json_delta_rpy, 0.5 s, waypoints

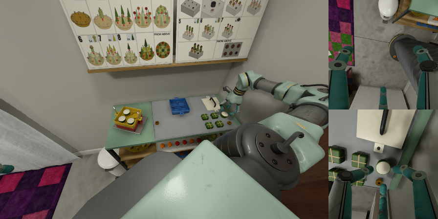R 198 -701 76, 0 0 -100, -72 -69 0, 52, tips 0 -34 146, 29 17 147, -29 17 146. L 369 287 336, 0 0 -100, 19 -98 0, 142, tips 0 82 147, 71 -41 147, -71 -41 147. Base. Head -39 48. Camera 84 -51 634, 52 -42 -74, -63 -78 0

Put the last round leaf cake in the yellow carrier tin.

{"right": {"position": {"x": 0.1, "y": 0.4, "z": -38.4}, "rotation": {"roll": 0.5, "pitch": -0.3, "yaw": 0.0}, "grip": 0.37, "thumb": {"thumb_x": 0.0, "thumb_y": -0.2, "thumb_z": 0.1}, "index": {"index_x": -0.1, "index_y": -0.2, "index_z": -0.2}, "middle": {"middle_x": 0.4, "middle_y": -0.4, "middle_z": -0.4}}, "left": {"position": {"x": 0.0, "y": -0.1, "z": 0.0}, "rotation": {"roll": -0.1, "pitch": 0.1, "yaw": 0.0}}, "base": {"forward": -0.1, "left": 0.0, "turn_left": 0.0}}
